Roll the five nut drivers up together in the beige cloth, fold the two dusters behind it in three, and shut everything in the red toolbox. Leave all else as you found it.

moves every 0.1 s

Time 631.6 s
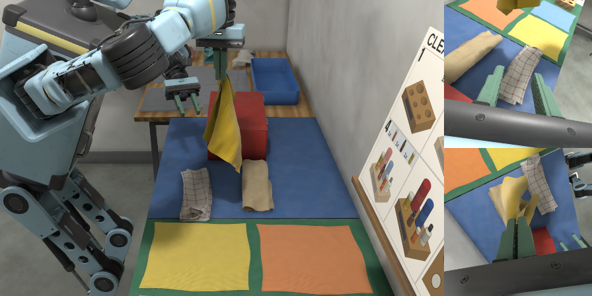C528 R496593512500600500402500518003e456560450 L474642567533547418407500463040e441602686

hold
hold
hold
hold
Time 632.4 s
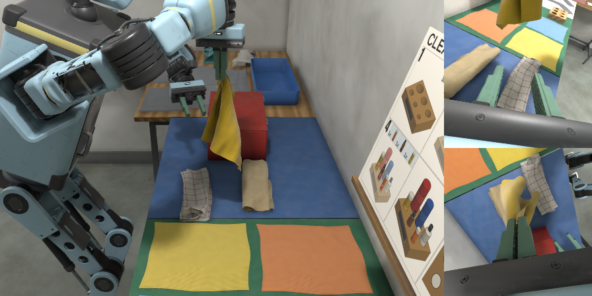C528 R496594512500600500402500518003e456560450 L479641563531535411406499467040e442606685

L523499485486504495500
L522499484486503495500
L520501485488503496500
L518502486489503497500
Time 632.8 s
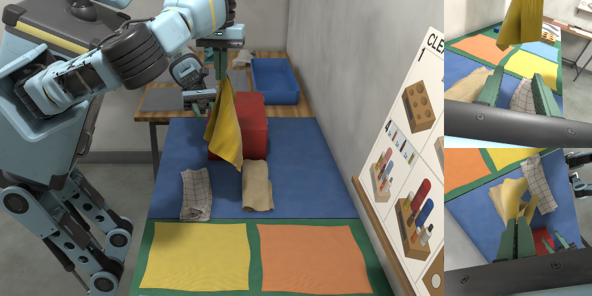C528 R496593512500600500402500518003e456560450 L488641557527515405404500473040e445616680

L515502488491502498500
L511502490493501498500e509508488
L506501495e506502493
L503500498e502500498
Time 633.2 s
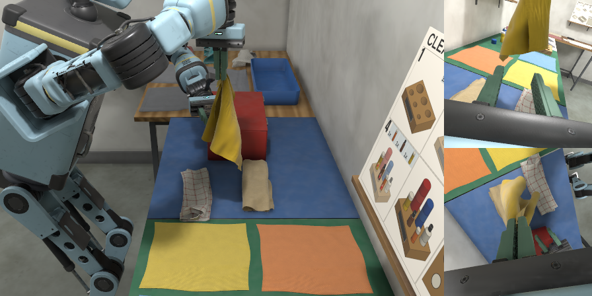C528 R496593512500600500402500518003e456559450 L492642553525507404403500475040e449620675

Le500501500
hold
hold
hold
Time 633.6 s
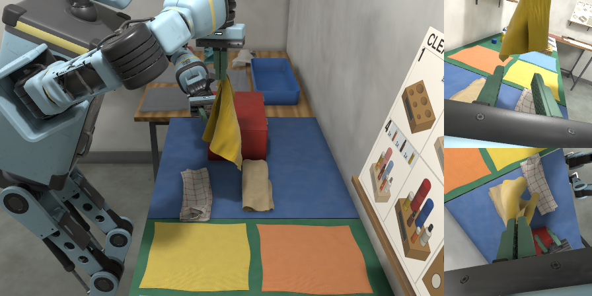C528 R496593512500600500402500518003e456560450 L492642553526507404403500474040e449620675

hold
hold
hold
hold
hold
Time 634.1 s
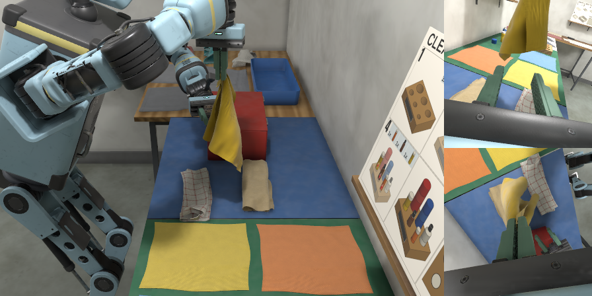C528 R496593512500600500402500518003e456560450 L492642553526507404403500474040e449620675

hold
hold
hold
hold
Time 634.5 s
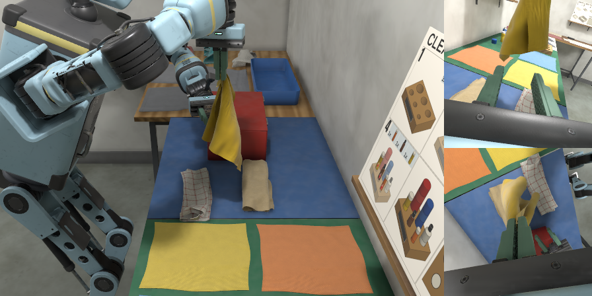C528 R496593512500600500402500518003e456560450 L492642553526507404403500474040e449620675

hold
hold
hold
hold
R500500500500496500500 L498499499
